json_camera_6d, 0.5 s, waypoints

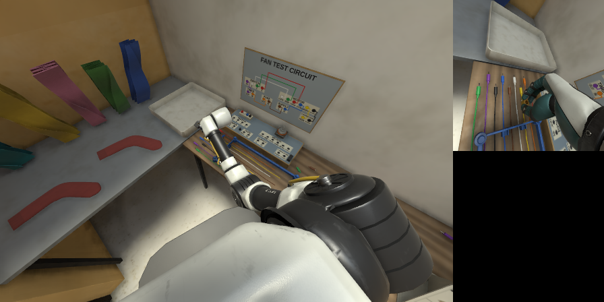R -62 -101 834, 0 58 82, -29 -78 55, 7, tips 16 34 124, 24 56 125, 6 57 125, -10 41 57, -21 41 52. Base. Head -29 55. Camera 1553, 0 -57 -82
{"arm": {"position": [-0.062, -0.101, 0.834], "rotation": [-0.956, 0.241, -0.165, -0.292, -0.780, 0.553], "gripper": 0.007, "thumb": [0.016, 0.034, 0.124], "index": [0.024, 0.056, 0.125], "middle": [0.006, 0.057, 0.125], "ring": [-0.010, 0.041, 0.057], "little": [-0.021, 0.041, 0.052]}, "base": [0.000, 0.000, 0.000], "head": [-0.507, 0.958]}

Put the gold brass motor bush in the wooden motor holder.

{"arm": {"position": [-0.063, -0.103, 0.831], "rotation": [-0.956, 0.241, -0.165, -0.292, -0.779, 0.555], "gripper": 0.000, "thumb": [0.016, 0.041, 0.122], "index": [0.023, 0.053, 0.124], "middle": [0.006, 0.053, 0.124], "ring": [-0.011, 0.042, 0.056], "little": [-0.021, 0.041, 0.051]}, "base": [0.000, 0.000, -0.001], "head": [-0.508, 0.958]}
